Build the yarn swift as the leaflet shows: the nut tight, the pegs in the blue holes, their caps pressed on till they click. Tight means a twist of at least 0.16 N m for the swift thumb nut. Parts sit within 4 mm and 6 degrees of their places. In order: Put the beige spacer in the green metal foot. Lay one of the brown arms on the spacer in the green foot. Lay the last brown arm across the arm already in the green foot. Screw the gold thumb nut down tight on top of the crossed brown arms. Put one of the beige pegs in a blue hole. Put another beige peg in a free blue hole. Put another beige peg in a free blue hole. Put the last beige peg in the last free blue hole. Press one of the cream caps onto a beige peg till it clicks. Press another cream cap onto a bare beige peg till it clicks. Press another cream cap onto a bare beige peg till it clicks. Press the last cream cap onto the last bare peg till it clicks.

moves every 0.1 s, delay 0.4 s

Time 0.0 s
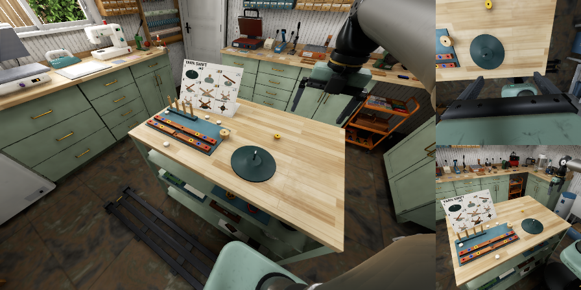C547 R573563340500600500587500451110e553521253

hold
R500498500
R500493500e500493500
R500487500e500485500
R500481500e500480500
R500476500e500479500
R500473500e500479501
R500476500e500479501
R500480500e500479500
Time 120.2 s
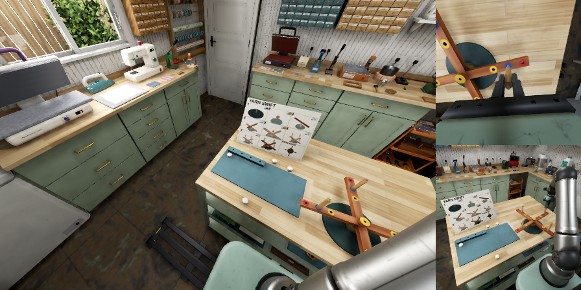C547 R687642281500600500586500449015e606546268

R500506500
R500506500
R500507500
R500507500
R500505500
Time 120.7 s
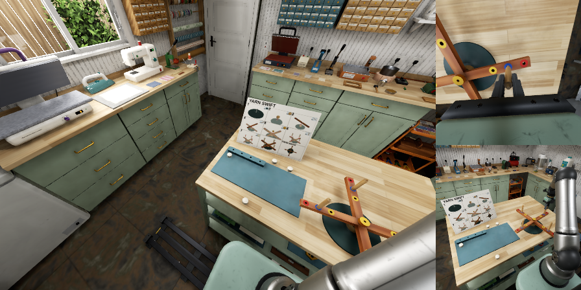C547 R687646281500600500586500449015e607547269

R500503499
hold
R500501500
hold
hold
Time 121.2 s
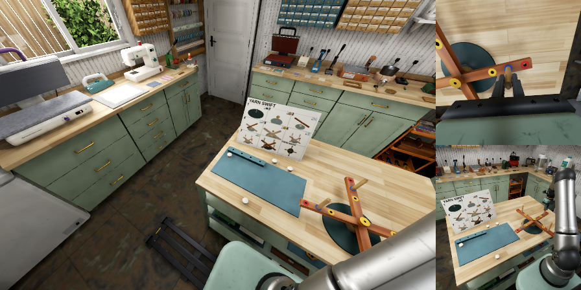C547 R687649281500600500586500449015e608548269

hold
R500500500500500500521
hold
hold
hold
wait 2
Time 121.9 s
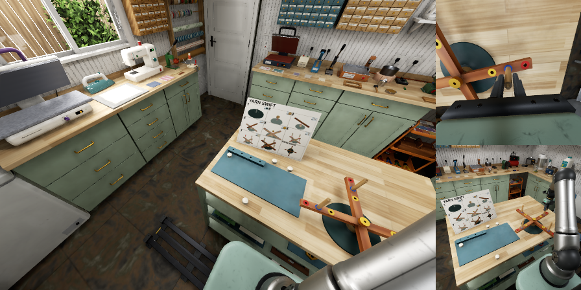C547 R687649281500600500586500449034e608548269

R500493500
R500484500
R500474500
R498469502500500500519
R487474515
R476485530
R468497539
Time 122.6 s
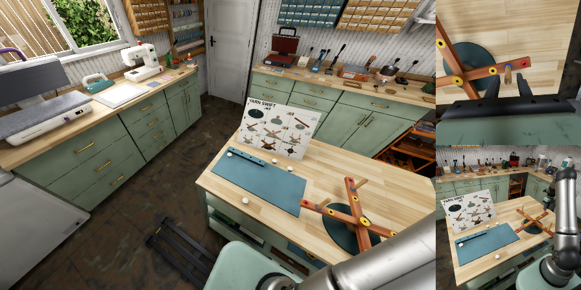C547 R687645280500600500586500449036e607547269

R465506540
R465511541
R465513542
R465514541
R465514540
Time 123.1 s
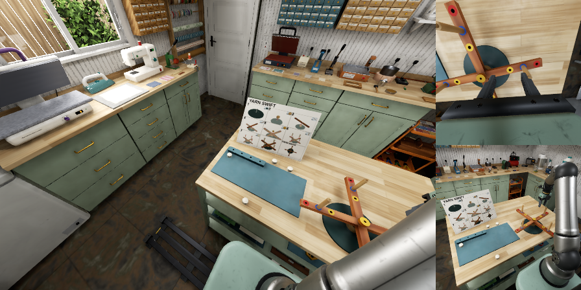C547 R674637296500600500586500449055e595540272

R465514541
R465514542e484504520
R465513541
R466513541
R466514541
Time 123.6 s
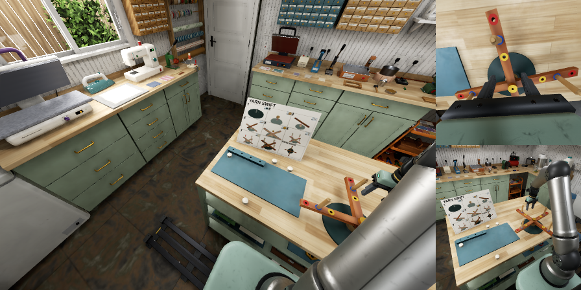C547 R654644318500600500586500449055e586539280

R465514541
R465514541
R465514541
R466514541
R466515541
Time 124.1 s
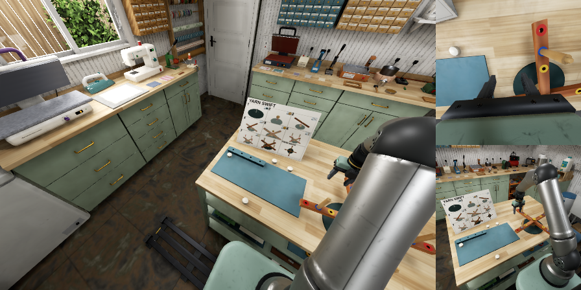C547 R636651338500600500586500449055e580542289

R466518539
R468521538
R475523529
R484524519
R493519509
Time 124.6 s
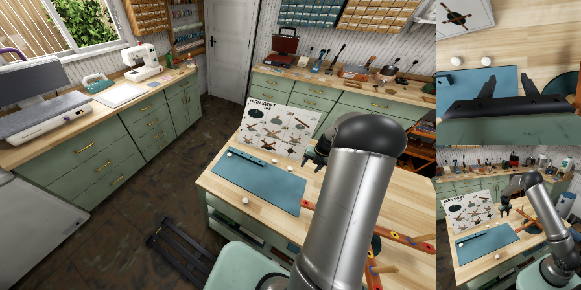C547 R617659361500600500586500449055e572549300

R498513503e498508506
R500506500
hold
hold
R501507499
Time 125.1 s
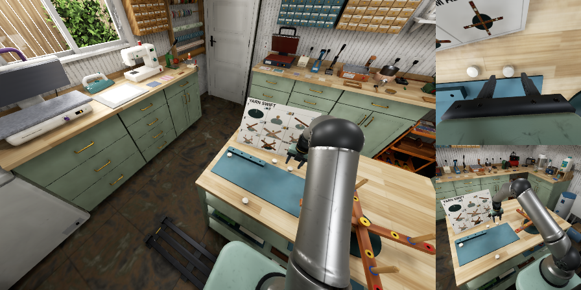C547 R607671372500600500586500449055e568559310

R501514499
R501518500
R500518500
R500514500
R500509500
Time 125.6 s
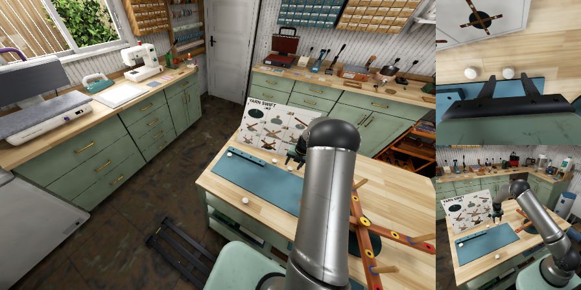C547 R607673372500600500586500449055e568560311

hold
hold
R499500500500500500460
R500500500500500500460
R500500500500500500460
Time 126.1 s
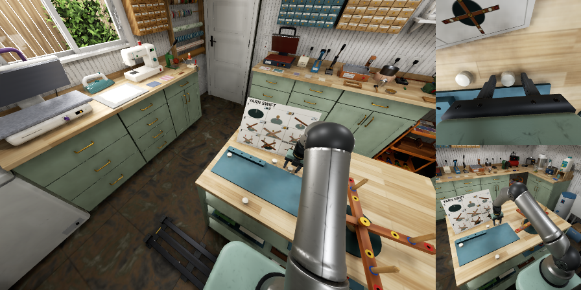C547 R608681372500600500586500449055e569564313

R500500500500500500490
R500500500500500500490
R500500500500500500490
R500501500
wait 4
R500495500
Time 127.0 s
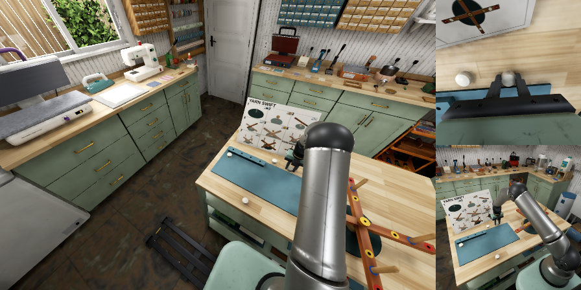C547 R607681372500600500586500449030e569564314

R501487499
R509476494
R518468488
R526466482
R531467477
R534468475
R535469475
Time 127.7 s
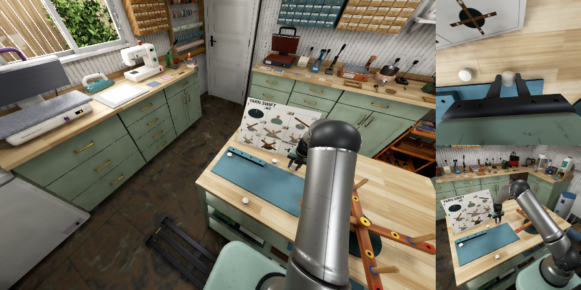C547 R610673370500600500586500449030e570561311

R536471475
R536471475
R536471475
R536472475
R536472475e511495487
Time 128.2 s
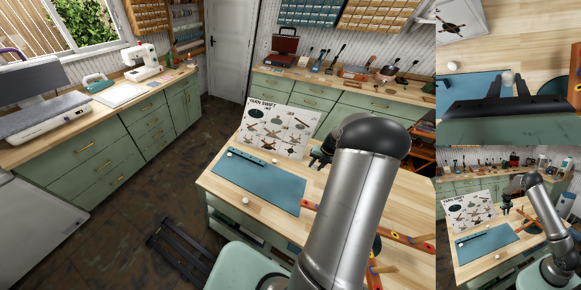C547 R628655358500600500586500449030e576550300

R537472474e512496488
R537474474e515498488
R537478474e516500489
R531490478
R522502484
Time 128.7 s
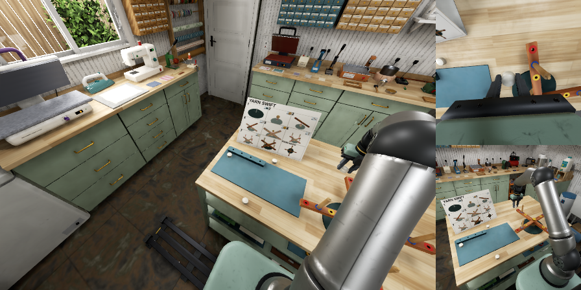C547 R650638343500600500586500449030e585545290

R512508492
R503510498
hold
R500502501
hold
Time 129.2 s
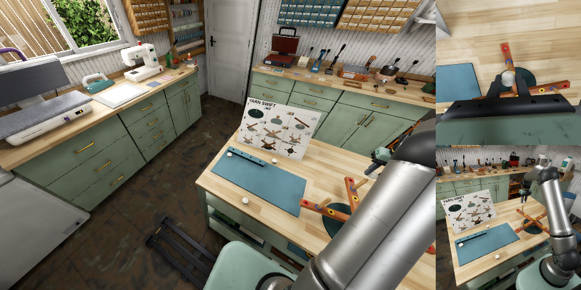C547 R664634333500600500586500449030e591546287

hold
R499503501
R499506501
R499507501
R500507500
R500507500
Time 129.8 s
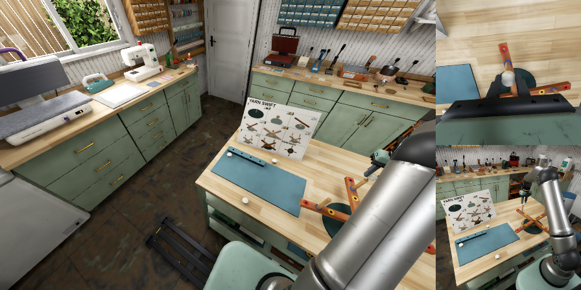C547 R665636333500600500586500449030e592547287

R500506500
R500505500
R500505500
R500505500
R500504500
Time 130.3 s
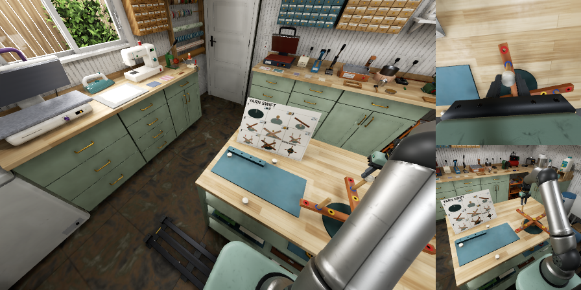C547 R664639333500600500586500449030e593548288

R500504500
R500504500
R500505500
R500505500
hold
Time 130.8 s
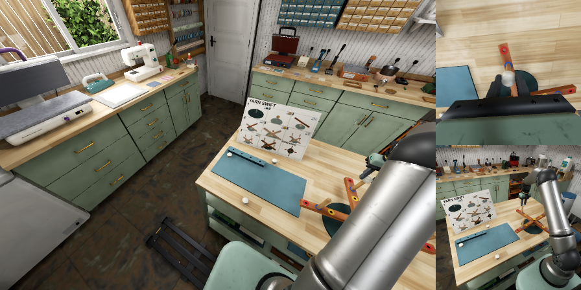C547 R664642333500600500586500449030e593549288

hold
R500502500
R500500500
R500499500
R500498500
R500497500
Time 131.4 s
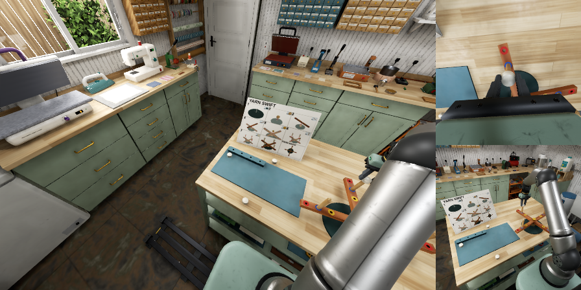C547 R664643333500600500586500449030e593549289

R500497500
R500496500
R500496500
R500496500
R500495500
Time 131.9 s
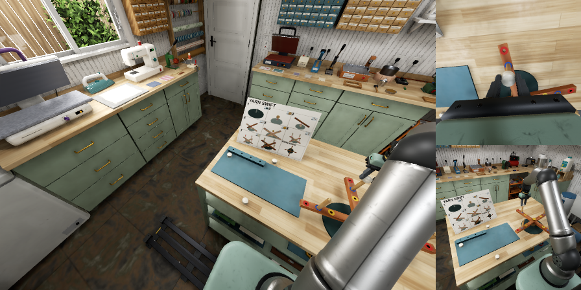C547 R664641333500600500586500449030e593549288

hold
hold
hold
R500503500
R500505500
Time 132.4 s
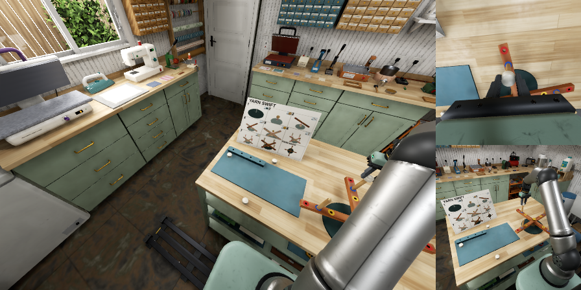C547 R664639333500600500586500449030e593548288

R500505500
R500503500
hold
R500501500
hold
hold
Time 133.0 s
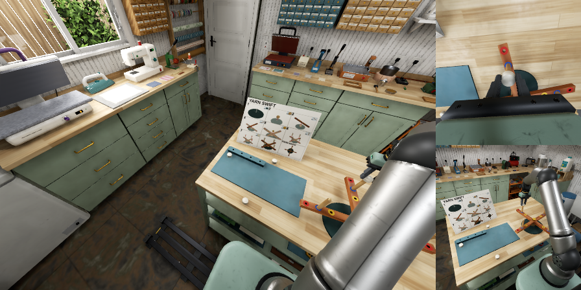C547 R664641333500600500586500449030e593549288

hold
hold
R500500500500500500518
hold
hold
